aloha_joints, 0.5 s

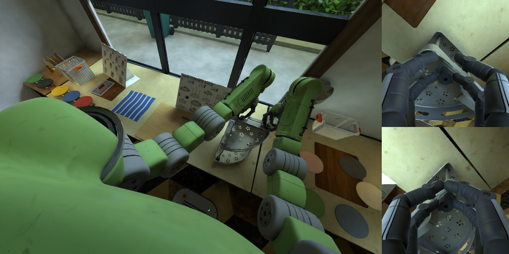R joints -1 30 35 50 115 154 -112, 628 -186 321, 0 0 -100, -67 -74 0, 0, tips 19 -8 143, 18 5 142, -18 18 146, -18 -17 146. L joints -22 41 38 26 132 132 -73, 625 -26 321, 0 0 -100, 68 -73 0, 23, tips 18 20 146, 18 -19 146, -18 -20 146, -18 20 147. Torso joints 833. Base. Camera 97 30 905, 47 24 -85, 45 -89 0
[-0.391, 0.710, 0.659, 0.453, 2.303, 2.297, -1.268, 0.18, 0.018, 0.020, 0.146, 0.018, -0.019, 0.146, -0.018, -0.020, 0.146, -0.018, 0.020, 0.147, -0.022, 0.528, 0.612, 0.873, 2.007, 2.684, -1.947, 0.00, 0.019, -0.008, 0.143, 0.018, 0.005, 0.142, -0.018, 0.018, 0.146, -0.018, -0.017, 0.146, 0.833, 0.000, 0.000, 0.000]

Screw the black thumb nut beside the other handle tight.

[-0.391, 0.635, 0.626, 0.648, 2.194, 2.454, -0.474, 0.23, 0.018, 0.022, 0.147, 0.018, -0.022, 0.146, -0.018, -0.022, 0.146, -0.018, 0.022, 0.147, -0.013, 0.497, 0.557, 1.012, 1.836, 2.871, -1.232, 0.07, 0.019, -0.012, 0.145, 0.018, 0.012, 0.145, -0.018, 0.011, 0.145, -0.018, -0.010, 0.145, 0.833, 0.000, 0.000, 0.000]
